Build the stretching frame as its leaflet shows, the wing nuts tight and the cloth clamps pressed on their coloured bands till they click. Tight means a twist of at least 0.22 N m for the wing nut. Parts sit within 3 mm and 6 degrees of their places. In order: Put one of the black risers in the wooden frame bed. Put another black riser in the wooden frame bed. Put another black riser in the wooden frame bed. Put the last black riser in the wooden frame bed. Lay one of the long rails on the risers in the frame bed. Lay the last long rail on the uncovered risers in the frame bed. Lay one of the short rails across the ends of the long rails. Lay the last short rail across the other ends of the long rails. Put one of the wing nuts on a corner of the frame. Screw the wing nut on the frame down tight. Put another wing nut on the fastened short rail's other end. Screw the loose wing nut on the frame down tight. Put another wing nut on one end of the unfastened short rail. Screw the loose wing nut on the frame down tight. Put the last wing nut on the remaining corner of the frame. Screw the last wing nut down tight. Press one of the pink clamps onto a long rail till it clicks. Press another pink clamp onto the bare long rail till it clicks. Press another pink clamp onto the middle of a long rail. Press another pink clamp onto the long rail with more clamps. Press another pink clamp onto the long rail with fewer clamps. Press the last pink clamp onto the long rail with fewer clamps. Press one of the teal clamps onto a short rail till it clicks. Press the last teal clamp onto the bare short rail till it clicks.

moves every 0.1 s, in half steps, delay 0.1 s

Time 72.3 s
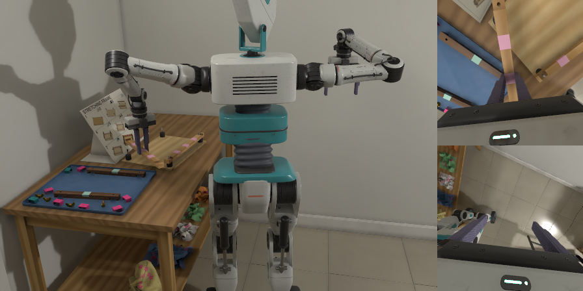C521 R638631747500600500600500499128e668589683 L409682713500600500588500548026e402571653

L507494574502536499500
L502494577500536500500
L498494579501536502500
L492494581501538502500
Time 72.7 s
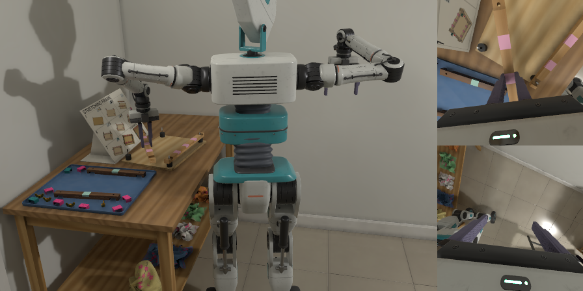C521 R638631747500600500600500499128e668589683 L410681729500600500598500522026e396578665

L489494583500538500500
L487494584502536499500
L486494585503536501500
L484494586501536502500
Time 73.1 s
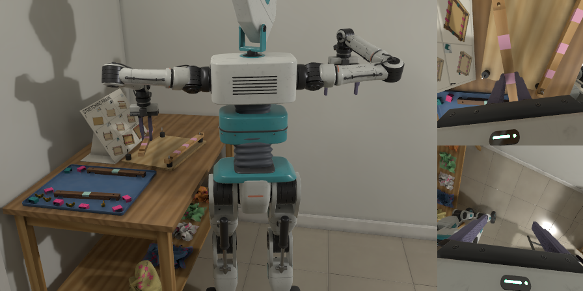C521 R638631747500600500600500499128e668589683 L407680747500600500600500493026e392588678

L484494586501536502500
L485494581501534502500
L489496571501530502500
L491496556501524502500
